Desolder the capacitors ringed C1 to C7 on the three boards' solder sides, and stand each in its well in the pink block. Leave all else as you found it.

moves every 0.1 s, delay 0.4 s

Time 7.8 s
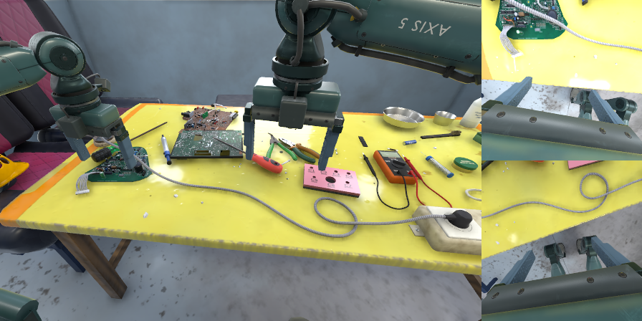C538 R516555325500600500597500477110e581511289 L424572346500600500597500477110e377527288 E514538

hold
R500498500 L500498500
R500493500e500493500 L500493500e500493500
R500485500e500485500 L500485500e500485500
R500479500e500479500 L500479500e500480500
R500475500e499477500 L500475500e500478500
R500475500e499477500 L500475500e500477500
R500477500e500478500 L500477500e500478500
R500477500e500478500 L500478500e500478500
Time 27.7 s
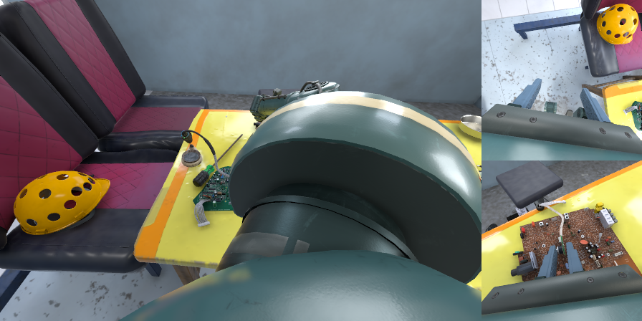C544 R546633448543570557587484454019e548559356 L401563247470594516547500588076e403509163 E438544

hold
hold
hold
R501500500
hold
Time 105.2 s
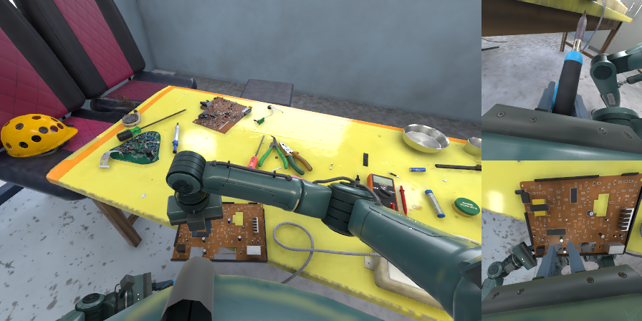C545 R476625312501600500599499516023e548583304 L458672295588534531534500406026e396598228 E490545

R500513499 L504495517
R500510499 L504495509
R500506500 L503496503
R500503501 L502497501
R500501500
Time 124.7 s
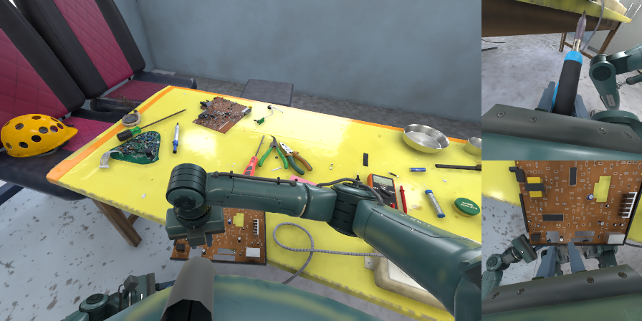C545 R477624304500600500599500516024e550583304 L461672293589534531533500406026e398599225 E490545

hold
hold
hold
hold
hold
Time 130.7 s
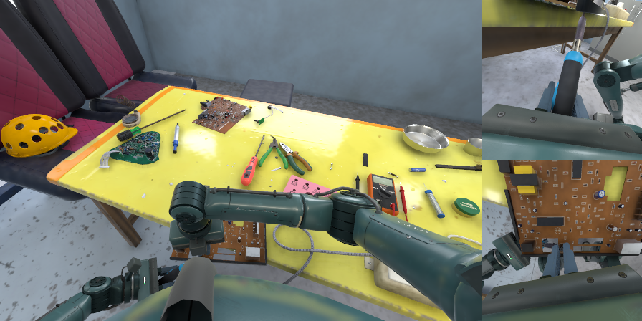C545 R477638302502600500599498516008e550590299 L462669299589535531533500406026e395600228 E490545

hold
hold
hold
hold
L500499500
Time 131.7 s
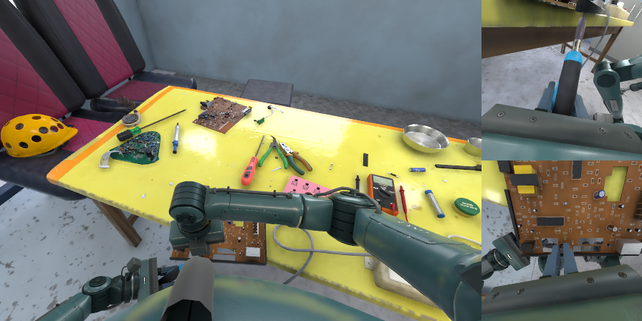C545 R477638302502600500599498516008e550590299 L462669299589535531533500406026e395601228 E490545

hold
hold
hold
hold
hold
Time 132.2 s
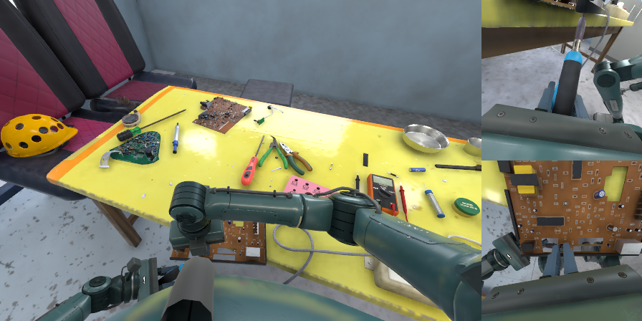C545 R477638302502600500599498516008e550590299 L462669299589535531533500406026e395601228 E490545

hold
hold
hold
hold
hold
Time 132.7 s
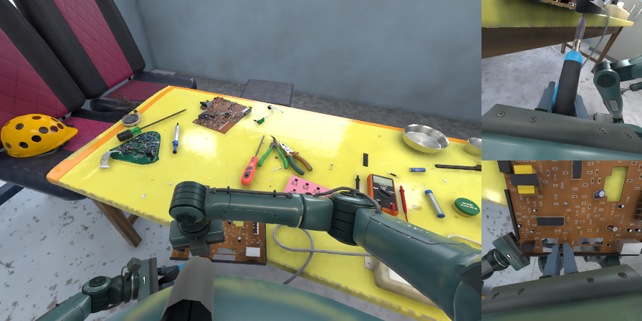C545 R477638302502600500599498516008e550590299 L462669299589535531533500406026e395601228 E490545

hold
hold
hold
hold
hold
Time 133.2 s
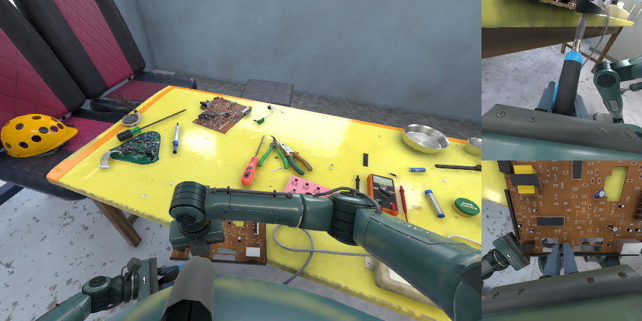C545 R477638302502600500599498516008e550590299 L462669299589535531533500406026e395601228 E490545

hold
hold
hold
hold
hold
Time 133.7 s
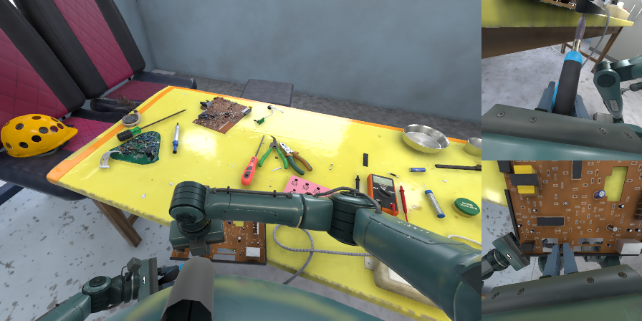C545 R477638302502600500599498516008e550590299 L462669299589535531533500405026e395601228 E490545

hold
R500496500 L497502500
R500491500 L492505499
R502484502 L483509499499499499500
R506480504 L476513500
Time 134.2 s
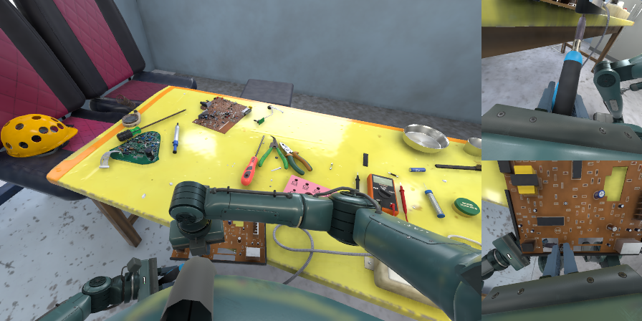C545 R477638302502600500599498516008e550590299 L462669299588535531533500406026e395600228 E490545

R515482512500499500500 L472513502
R523487519500498500500 L472511504500500500500
R531493527500497500500 L479507504
R537498531500497500500 L487504503
R540500533500497500500 L493502502
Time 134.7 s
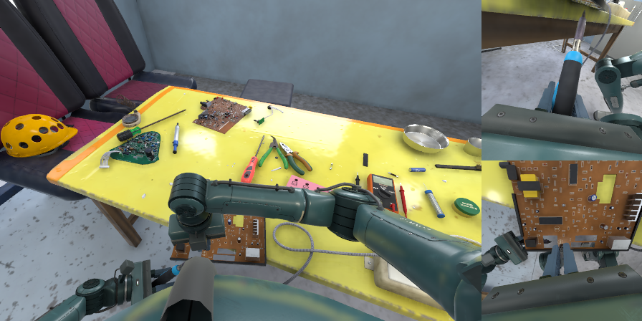C544 R478630308501600501599498517008e552586306 L456670304588534532534499406026e397599233 E490545

R539499533500497500500
R539499533501497500500
R539499533501498500500e531486499
R540500534500498500500e529485499
R540499534500497500500
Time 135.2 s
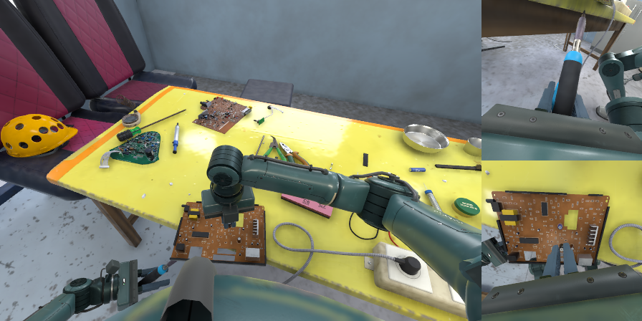C545 R497628319501600500598499522008e571582303 L445676300589534531533499406026e398602232 E490545

R540499533501497500500
R539499532501497500500
R540500533501497500500
R539500533500497500500
R537499531500497500500
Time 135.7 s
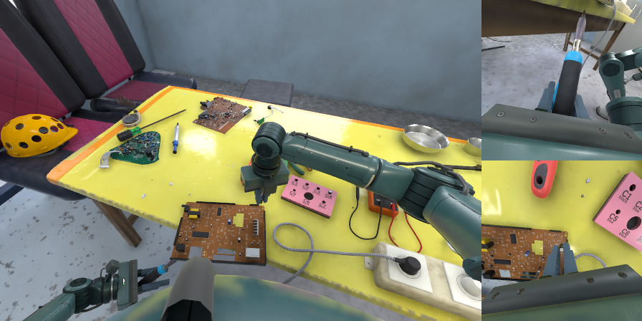C544 R519626342501600500596499527008e586573307 L446674305588534532534499406026e399600237 E490545

R534499529501498500500
R525500521501499500500
R516500513
R507499506
R502499502500499500500
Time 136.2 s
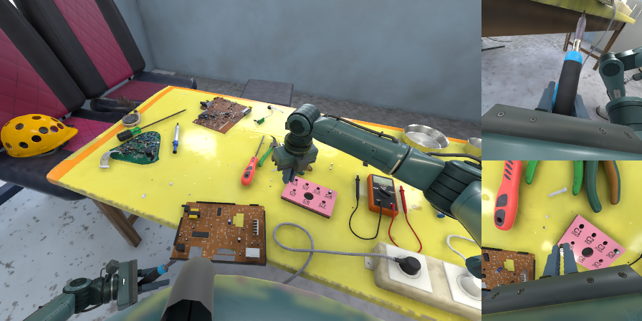C544 R540625359500600500595500533008e593568306 L446674305588534532534499406026e399600237 E490545

hold
R500500500
hold
hold
hold
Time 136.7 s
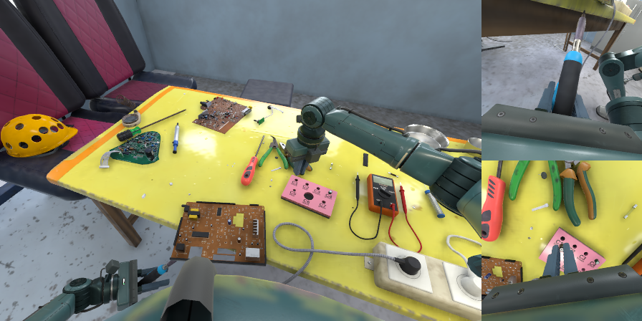C544 R546625364500600501594500534008e593567306 L446674305588534532534499406026e399600237 E490545

hold
hold
R500503500
R500506500
R500510501
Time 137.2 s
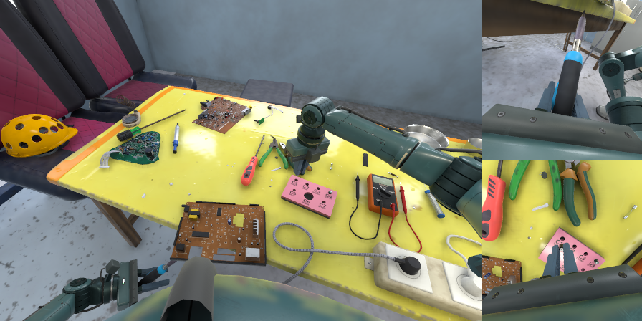C544 R546625364500600500594500534008e593567306 L446674305588534532534499406026e399600237 E490545

R500513501
R501513501
R501511501
R500507500
R500504500
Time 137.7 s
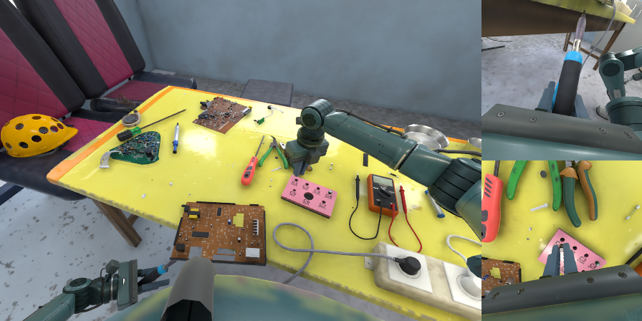C544 R546628364500600500594500534008e593568306 L446674305588534532534499406026e399600237 E490545

hold
hold
hold
R500500500
R500501500
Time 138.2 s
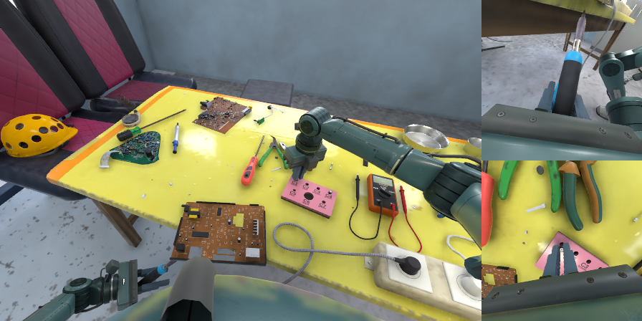C544 R546633365500600500594500534008e592570306 L446674305588534532534499406026e399600237 E490545

R500502500
R500503500
R500503500
R500503500
R500503500
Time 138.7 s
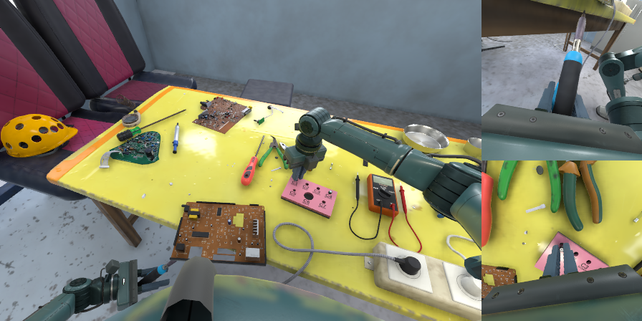C544 R546633365500600500594500534008e592570306 L446674305588534532534499406026e399600237 E490545

R500503500
R500503499
R500503499
R500502500
R500503500
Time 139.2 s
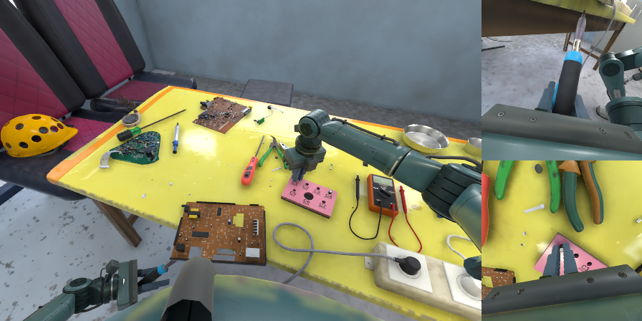C544 R546635365500600500594500534008e591571306 L446674305588534532534499406026e399600237 E490545

R500500500
hold
hold
hold
hold
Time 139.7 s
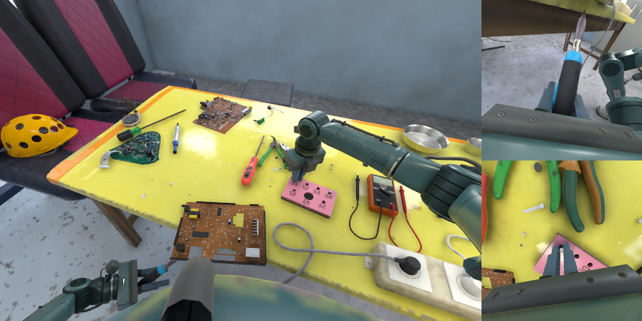C544 R546635365500600501594500534008e591571306 L446674305588534532534499406026e399600237 E490545

hold
R500500500500500500511
hold
hold
hold
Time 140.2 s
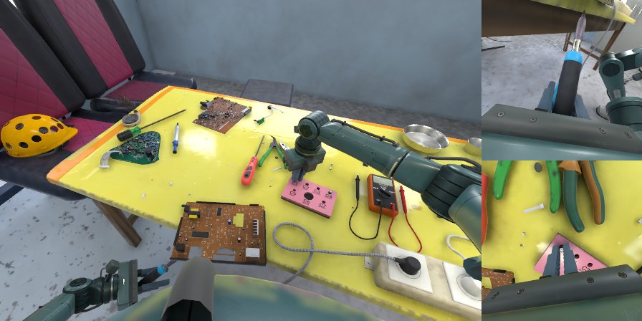C544 R546635365500600500594500534008e591571306 L446674305588534532534499406026e399600237 E490545

R500498500
R500493500
R499487499500499500525
R495482498500498500500
R486482495500495500500
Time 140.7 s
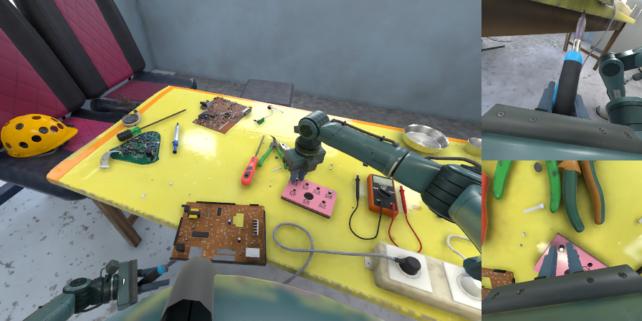C544 R546635365500600500594500534019e591571306 L446674305588534532534499406026e399600237 E490545

R474487490500489500500
R465493486500485500500
R459498484500483500500
R457500483500482499500
R455500483500481499500
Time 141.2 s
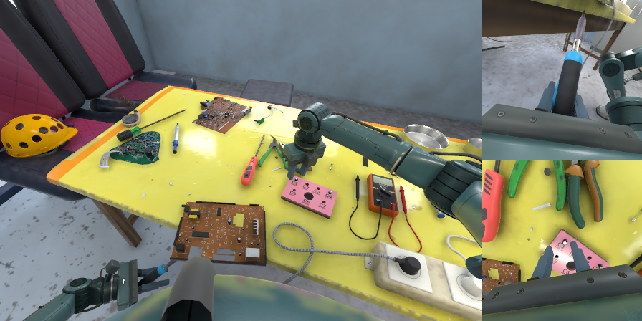C545 R541630358500600501592500539043e590571301 L445676300589534531534499406026e398602232 E490545

R456500483500481500500
R456500482500481500500
R456500482500481500500e471500509
R455500482499481500500e469499508
R456500483499481500500e468500506
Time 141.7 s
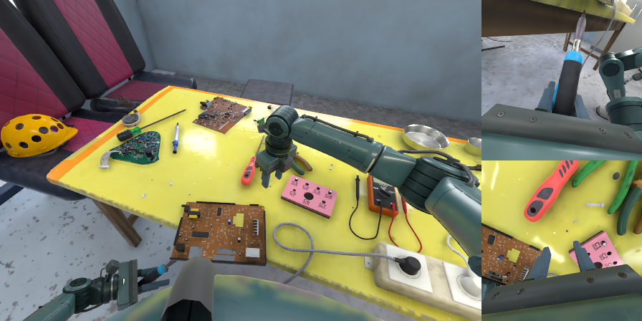C544 R521627355501600501576499565044e581571311 L446674305588534532534499406026e399600237 E490545

R456501483500481500500e466500505
R456500483500481500500
R455500482500482500500
R457500482500482500500
R458500484500482501500
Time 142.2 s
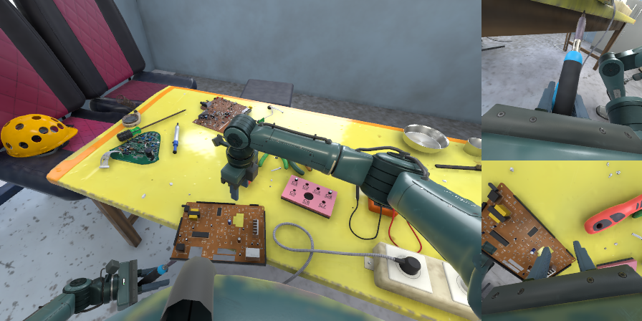C544 R495627345501600500545500589044e561572315 L446674305588534532534499406026e399600237 E490545

R465500487500485501500
R475500490500490500500
R486500494500494500500
R494500497
hold
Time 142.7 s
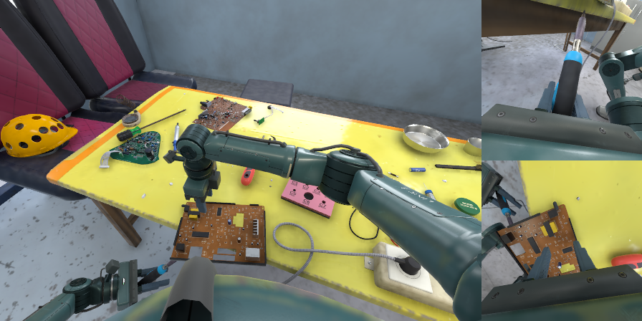C544 R474627337501600500515500599044e545571315 L446674305588534532534499406026e399600237 E490545

hold
hold
hold
hold
hold
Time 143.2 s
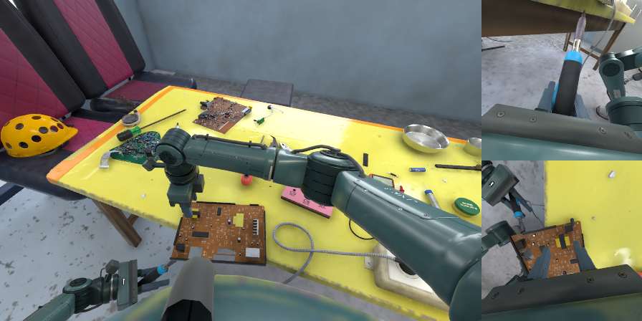C544 R466627334501600499505501600044e538570314 L446674305588534532534499406026e399600237 E490545

hold
R501503500
R501507501
R501512501500500499500
R501515501
